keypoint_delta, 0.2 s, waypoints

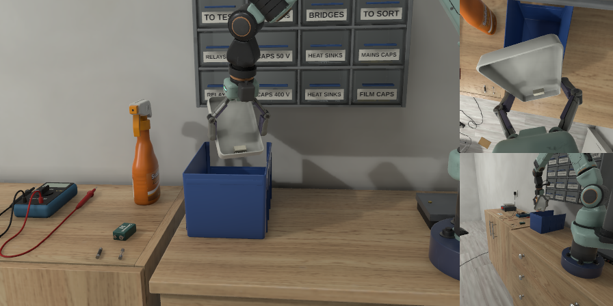R 9 209 885, -8 95 29, 96 0 27, 79. Camera 403, -1 27 96, 100 2 0

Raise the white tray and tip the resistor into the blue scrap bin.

R491521500506485551503486522
